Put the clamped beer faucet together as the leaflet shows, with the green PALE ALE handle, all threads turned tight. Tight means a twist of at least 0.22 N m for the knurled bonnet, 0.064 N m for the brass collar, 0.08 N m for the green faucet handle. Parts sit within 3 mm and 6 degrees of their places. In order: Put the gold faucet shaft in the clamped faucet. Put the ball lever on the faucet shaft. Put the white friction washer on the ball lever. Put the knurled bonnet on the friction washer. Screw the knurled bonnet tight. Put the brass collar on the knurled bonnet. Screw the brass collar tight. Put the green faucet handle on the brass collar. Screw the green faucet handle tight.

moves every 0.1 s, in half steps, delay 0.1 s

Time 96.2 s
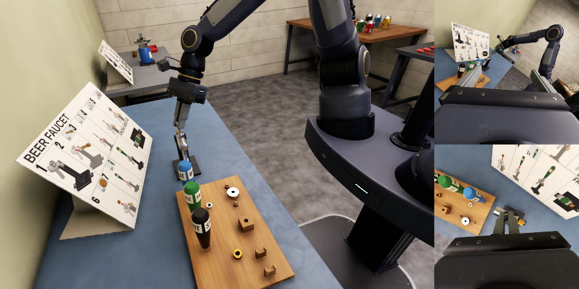C536 R467586390468588466427500568008e549487404 L561532297441507580570456556110e644483293

hold
hold
hold
R502502500500500498500
hold
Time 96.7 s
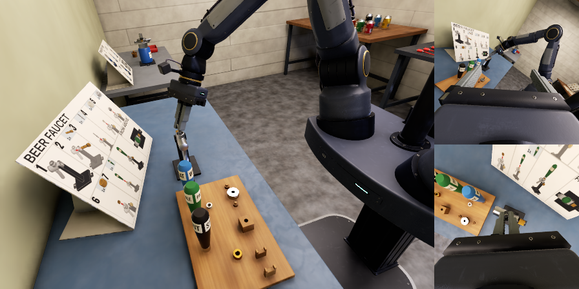C536 R468587390468588466427500568008e548487404 L561532297441507580570456556110e644483293

hold
R502500502
R502500502500500500515
hold
hold
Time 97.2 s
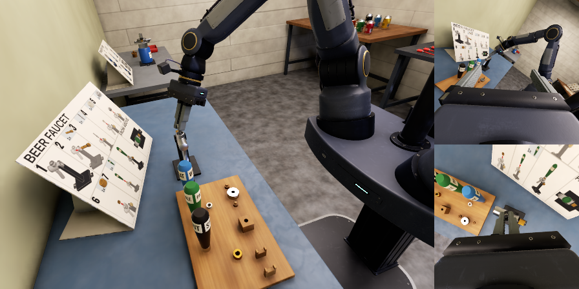C536 R468587390468588466427500568008e548488404 L561532297441507580570456556110e644483293

hold
R502494500
R502476500
R502456500500500500508
